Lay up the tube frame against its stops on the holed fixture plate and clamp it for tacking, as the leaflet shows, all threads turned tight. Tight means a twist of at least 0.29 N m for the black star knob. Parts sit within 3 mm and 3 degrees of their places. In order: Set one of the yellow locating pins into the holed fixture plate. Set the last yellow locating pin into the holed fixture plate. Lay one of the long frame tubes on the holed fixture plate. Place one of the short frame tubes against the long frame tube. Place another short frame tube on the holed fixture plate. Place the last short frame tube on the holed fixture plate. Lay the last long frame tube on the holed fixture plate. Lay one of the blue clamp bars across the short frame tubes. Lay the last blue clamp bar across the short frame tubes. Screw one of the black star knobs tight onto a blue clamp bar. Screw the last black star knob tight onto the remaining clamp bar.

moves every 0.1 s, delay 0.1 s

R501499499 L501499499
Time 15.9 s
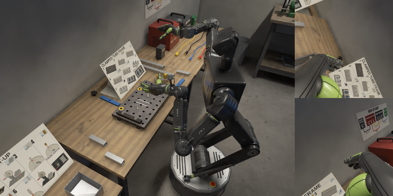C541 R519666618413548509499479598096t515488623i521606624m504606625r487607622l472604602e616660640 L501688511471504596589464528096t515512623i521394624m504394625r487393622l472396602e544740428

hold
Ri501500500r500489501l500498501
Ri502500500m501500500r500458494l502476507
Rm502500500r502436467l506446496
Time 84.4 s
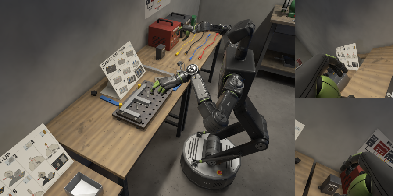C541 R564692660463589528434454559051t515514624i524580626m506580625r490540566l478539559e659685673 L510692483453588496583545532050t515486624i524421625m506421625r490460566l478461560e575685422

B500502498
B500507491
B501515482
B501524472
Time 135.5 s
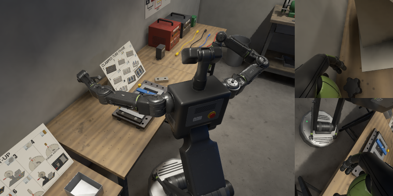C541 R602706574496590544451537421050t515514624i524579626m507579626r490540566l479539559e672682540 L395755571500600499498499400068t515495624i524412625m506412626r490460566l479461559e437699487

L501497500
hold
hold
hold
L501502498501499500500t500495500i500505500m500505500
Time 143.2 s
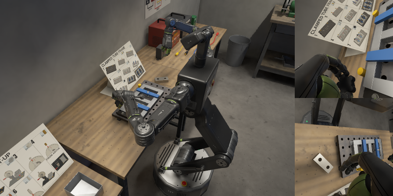C541 R530706625468590530516537409050t515514624i524579626m507579626r490540566l479539559e604682647 L453735512471595512523520405029t514477624i525430625m505435625r490457556l478458551e493691409

L540491516494507487500
L540491517494507487500
L538494516493507488500
L535499515493506489500
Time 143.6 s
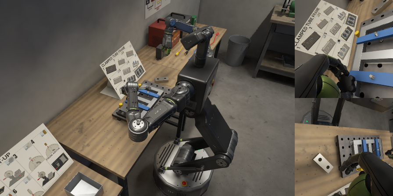C541 R530706625468590530516537409050t515514624i524579626m507579626r490540566l479539559e604682647 L470732518490599506515507401029t514477624i525430625m505435625r490457556l478458551e485691415

L524507510496504492500
L512513504498502496500i495524492m501512496
L505510501
hold
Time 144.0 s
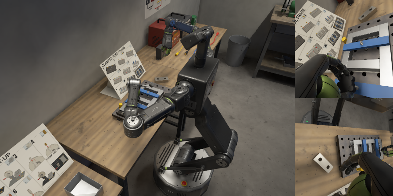C541 R530706626468590530516537408050t515514624i524579626m507579626r490540566l479539559e604682647 L479736522500600500510500401029t515477624i525430625m505435625r490457556l478458551e479693422

hold
hold
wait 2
L500500498
hold
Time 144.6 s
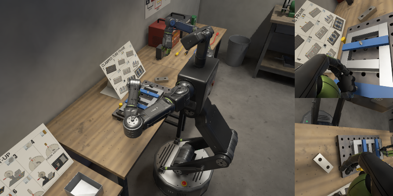C541 R530706626468590530516537408050t515514624i524579626m507579626r490540566l479539559e604682647 L479736522500600500510500401029t515477624i524430626m505435625r490457556l478458551e479693422

hold
hold
L501500499
L502501499501500499500
L502503499
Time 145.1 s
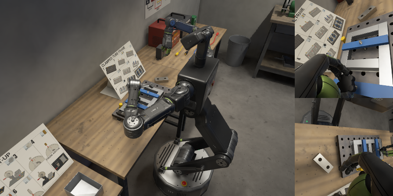C541 R530706626468590530516537408050t515514624i524579626m507579626r490540566l479539559e604682647 L479736522500600500510500401029t515477624i524430626m505435625r490457556l478458551e479693422

L501504499t505466487i496525491
L500503499
L500503499
L501503500
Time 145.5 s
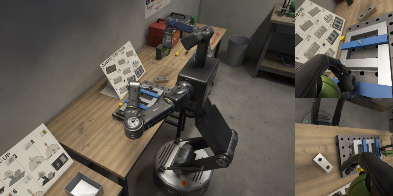C541 R530706625468590530516537408050t515514624i524579626m507579626r490540566l479539559e604682647 L480738521501600501510501401029t516477624i524430626m506435625r490457556l478458551e480694421

L501503500
hold
hold
hold
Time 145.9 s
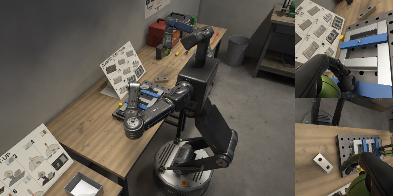C541 R530706625468590530516537408050t515514624i524579626m507579626r490540566l479539559e604682647 L480739522501600501510500401029t517477624i524430626m506436625r490457556l478458551e480694421

L501500499500508500500e499495501
L501501499500516500500
L501501499500518500500
L502500499500518500500t502466488m501511496
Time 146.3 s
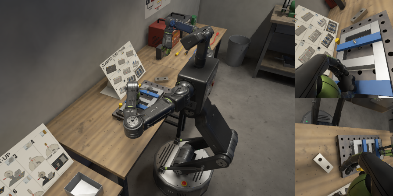C541 R530706626468590530516537408050t515514624i524579626m507579626r490540566l479539559e604682647 L479740522501600500496500400029t517477624i524430626m506435625r490457556l478458551e480693422

L502499498500519500500
L502499498500518500500
L502499499500511500500
hold
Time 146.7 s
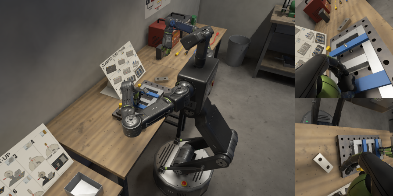C541 R530706626468590530516537408050t515514624i524579626m507579626r490540566l479539559e604682647 L480740522501600501470501405029t517477624i524429626m506435625r490457556l478458551e478694424

hold
hold
L502499501t501474492i497519494m500508497
L503498504499500500500t500491498i499507499m500503499
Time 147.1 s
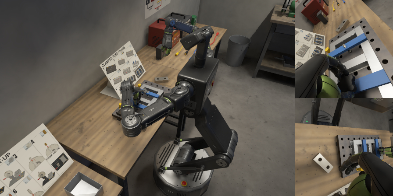C541 R530706626468590530516537409050t515514624i524579626m507579626r490540566l479539559e604682647 L480740522501600501469501405029t516477624i524430626m506435625r490457556l478458551e477694425

L502498508t500501500i500499500m500499500
L500499511t500502499i500496500m500496500
L497499514t500501499i500493500m500492500
L494499517t498508499i500483500m500480500r500500503l500502504
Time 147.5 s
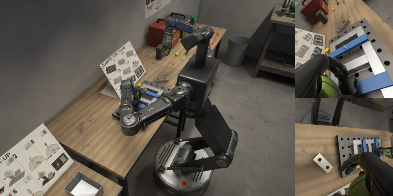C541 R530706625468590531516537409050t515514624i524579626m507579626r490540566l479539559e603682647 L480740524501600499469500405041t518487624i524428625m505434625r490457556l478458551e475695427

L494499521t496511499i500482500m501477500r500501503l500501503
L497499523t496508500i499487500r500502507l501502506
L503499521501499501500t497504500r500501503
L508499519501497501500r500500502l500500503
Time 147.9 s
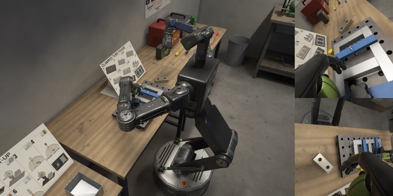C541 R530706625468590530516537409050t515514624i524579626m507579626r490540566l479539559e604682647 L478740532501600499469499405077t515502624i524410626m506411625r490459561l478460555e471696435

L514498514501496500500t499497500r500500502l500500502
L518498508500495500500t502495501r500499503
L520499499500494500500t505494501r500500502
L519499492500494500500t509496501r500500502l501500501
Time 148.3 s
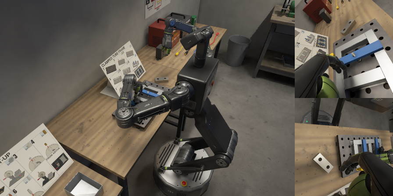C541 R530706626468590530516537408050t515514624i524579626m507579626r490540566l479539559e604682647 L483740538500600500474500404074t506499623i523410626m506410625r490459564l478461558e468696440

L514500485500494500500t512499501l501500501
L507500480500494500500t511504501
L498501478500494500500t508506500r500501501
L491501479500494499500t504508500
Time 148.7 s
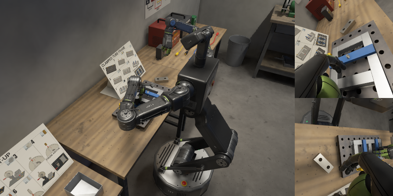C541 R530706626467590530516537408050t515514624i524579626m507579626r490540566l479539559e604682647 L487740532500600500481500402066t518491625i523410626m506410625r490459565l479461559e471696435

L484500485500494500500t500508499
L480500491500494500500t497507499
L479500499500495500500t495506499
L479499506501495500500t493504499
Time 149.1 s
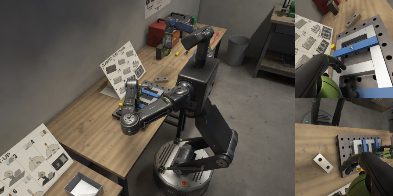C541 R530706625468590530516537409050t515514624i524579626m507579626r490540566l479539559e603682647 L481740527501600499489500401073t523498624i523410626m506410625r490460566l479461559e475695428

L483499513501495500500t492501500e493499510
L489499517500495501500t491497500e490498515
L498499520500495501500t493495500e489499519
L505499520500495500500t495493500
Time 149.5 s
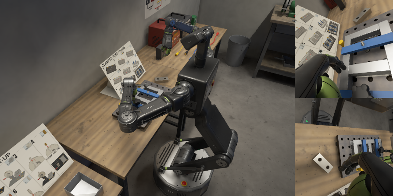C541 R530706625468590530516537409050t515514624i524579626m507579626r490540566l479539559e604682647 L474740532500600500497500400079t515503624i523410626m506410625r490460566l479461559e472695432

L512498516501495500500t498493501
L517498509501495500500t502494501
L520499501500495500500t504494501
L520500494500495500500t508497501
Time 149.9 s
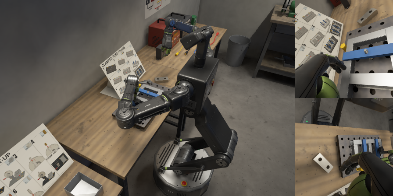C541 R530706626468590530516537408050t515514624i524579626m507579626r490540566l479539559e604681647 L479740538500600500504500400070t507495624i523410626m506410625r490460566l479461559e469695438

L516500487500495500500t509501501
L511500481500496500500t509505500
L503500478500497500500t506508500
L495500478t503511499
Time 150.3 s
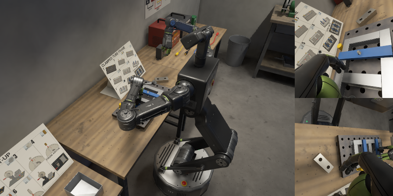C541 R530706626468590530516537408050t515514624i524579626m507579626r490540566l479539559e604681647 L484740533500600500510500400063t517488625i523410626m506410625r490460566l479461559e471695435

L488500482t499511499
L483500488t495510499
L480500497t493507499
L480500504t492504500
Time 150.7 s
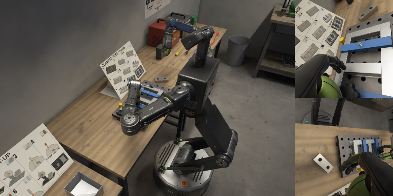C541 R530706625468590530516537409050t515514624i524579626m507579626r490540566l479539559e604681647 L479740527500600500511500401075t522500624i523410626m506410625r490460566l479461559e476694427

L485500511t491500500
L490500516t492497500
L498499519t494494500
L505499519t497493500
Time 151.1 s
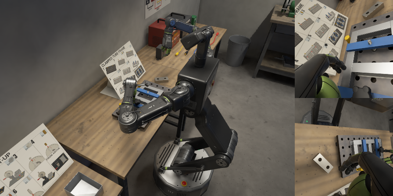C541 R530706625468590530516537409050t515514624i524579626m507579626r490540566l479539559e604681647 L473741532500600500511500401079t513504624i523410626m506410625r490460566l479461559e473695431

L512499516t499493501e491499516
L518499510t502494501
L521499502t504495501
L522499495t507496501
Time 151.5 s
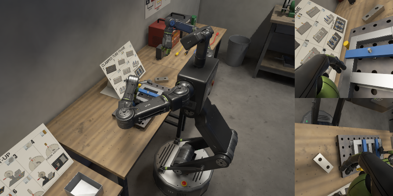C541 R530706626468590530516537408050t515514624i524579626m507579626r490540566l479539559e604682647 L477741538500600500510500401071t507496624i523410626m506410625r490460566l479461559e469695438

L519500488t509500501
L514501482t509504500
L505501478t507507500
L497500478t503509499
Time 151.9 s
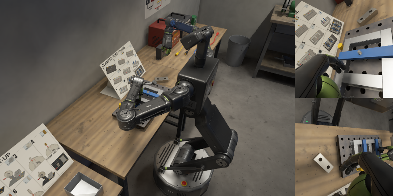C541 R530706626468590530516537408050t515514624i524579626m507579626r490540566l479539559e604682647 L484741534500600500510500401064t517489625i523410626m506410625r490460566l479461559e471695435

L490500481t500511499
L484500486t496510499
L480500494t493508499
L479500501t491504500
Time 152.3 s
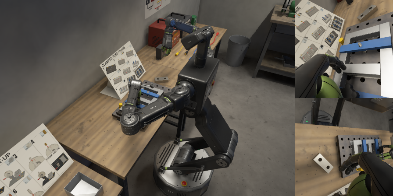C541 R530706625468590530516537408050t515514624i524579626m507579626r490540566l479539559e604682647 L479741527500600500511500401074t523499624i523410626m506410625r490460566l479461559e475695428

L483500509t490500500
L488499515t491497500
L496499518t493495500
L503499519t496494500
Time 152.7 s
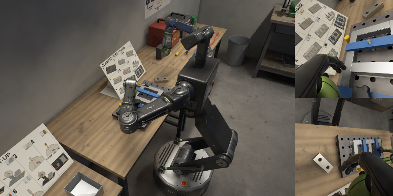C541 R530706625468590530516537409050t515514624i524579626m507579626r490540566l479539559e604682647 L473741532500600500511500401078t513503624i523410626m506410625r490460566l479461559e473695431

L510499516t499493501e491499516
L515499512t502493501
L512499506t504493501
Lt506495501
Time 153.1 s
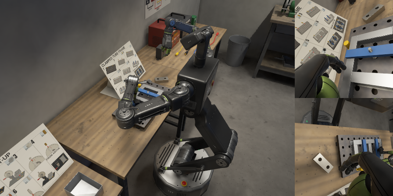C541 R530706626468590530516537409050t515514624i524579626m507579626r490540566l479539559e603682647 L477741538500600500510500401073t508498624i523410626m506410625r490460566l479461559e469695438

Lt507497501
Lt507498501
Lt507499500
Lt506500500
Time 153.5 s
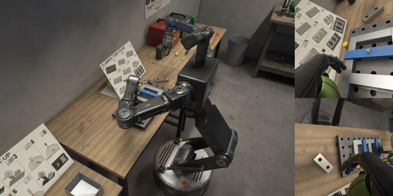C541 R530706625468590530516537409050t515514624i524579626m507579626r490540566l479539559e604682647 L477741538500600500510500401069t513494625i523410626m506410625r490460566l479461559e469695438

L503499499t504496500i500504500m500505501
L509499496t501495500m500505500
L516500493i500504500m500505500
L518500487t501496500i500504500m500505500
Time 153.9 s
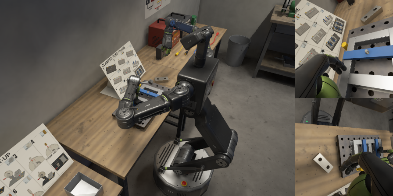C541 R530706626468590530516537408050t515514624i524579626m507579626r490540566l479539559e604682647 L479741537500600500510500401060t514489624i523413626m506414625r490460566l479461559e469695438

L515500481t502497500i500504500m500505500
L507500477t501497500i500504500m500505500
L500500476t500498500i500504500m500505500
L493500478t499498500i500505500m500505500
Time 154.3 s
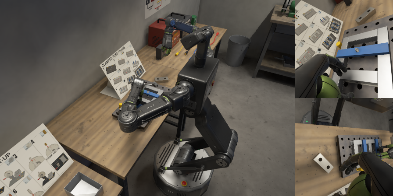C541 R530706626468590530516537408050t515514624i524579626m507579626r490540566l479539559e604682647 L485741530500600500510500401046t517479624i523418626m506420625r490460566l479461559e473695432

L487500481t497499501i500505500m500505500
L484500486t495505501i500505500m500505500
L483499491i500505500m500505500
L487499494i500505500m500505500
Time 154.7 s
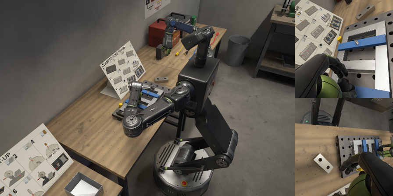C541 R530706625467590530516537409050t515514624i524579626m507579626r490540566l479539559e604682647 L481741523501600500511500401041t522481625i523424626m506426625r490460566l479461559e478694424

L494499495t494500499i500506500m500505500
L500499497i500506500m500505500
L503499498500501500500i500501500m500505500
L503499498500508500500t498493499i500504499m500502499
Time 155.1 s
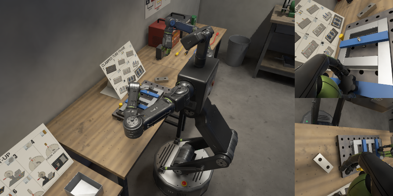C541 R530706626468590530516537408050t515514624i524579626m507579626r490540566l479539559e604682647 L479741522500600500511500401038t517483624i524429626m506431626r490460566l479461559e479694422

L502499498500515500500t500479496i499510498m500508497r500500498l500500498
L502500498500519500500t503467490i498517495m500515493r500500497
L502499498500520500500t503467490i498518495m500517493l501500497
L502499499500520500500t502477494i498513496m500513495r500500497
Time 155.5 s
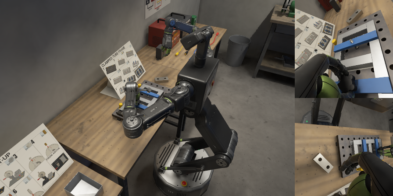C541 R530706626468590530516537408050t515514624i524579626m507579626r490540566l479539559e604682647 L479741522500600500489500401032t517477624i524430626m506431625r490460564l479461558e479694422

L502499499500520500500t502475492i498515495m500515494r500500497l501499498e494498507
L502499499500520500500t503471491i497517495m500516494l500500498
L502499498500520500500t503467488i497519494m500517492r500500497l500500498
L502499498500520500500m500517493l500500498
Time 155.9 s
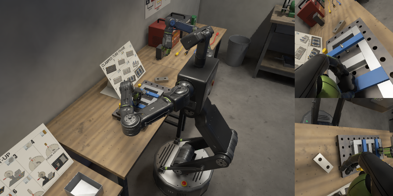C541 R530706626468590530516537408050t515514624i524579626m507579626r490540566l479539559e604682647 L480741522500600500460500408031t517477624i524430625m505432625r490460561l479460555e477694426

L502499498500520500500t503465487i497522493m500520492r500499497l500499498
L502499498500520500500t503466488i497522494l500499498
L502499498500520500500
L501499498500520499500
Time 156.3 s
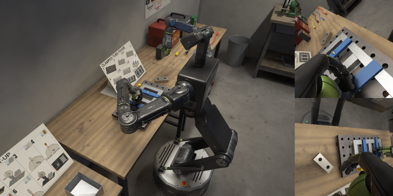C541 R530706626468590530516537408050t515514624i524579626m507579626r490540566l479539559e604682647 L480741522500600500435500424030t517477624i524430625m504434625r490459558l478459552e473695431

L501499498499519499500t503465487m501517493r500499499l500499499
L501499497499520500500
L501499497500520500500
L501499497500520500500i497522493r500499499
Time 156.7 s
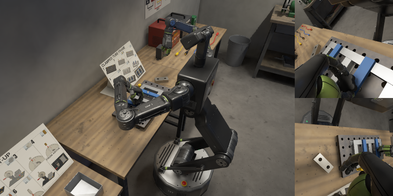C541 R530706626468590530516537408050t515514624i524579626m507579626r490540566l479539559e604682647 L480741522500600500416500445030t518477624i524430626m505434625r490458557l478458551e470697437

L501499497499520500500e492498517
L501499496499520500500
L501499496500519500500
L501499496500513500500t499465487i497520494m501516493r499499500
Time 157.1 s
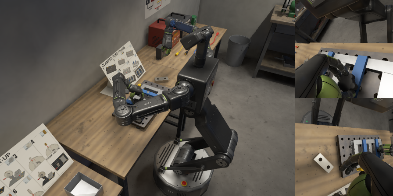C541 R530706626468590530516537408050t515514624i524579626m507579626r490540566l479539559e604682647 L480741522501600500404501471028t520476624i525432625m504435625r490458556l478458551e467697444

hold
L501499496499502501500
hold
L501499496499502500500
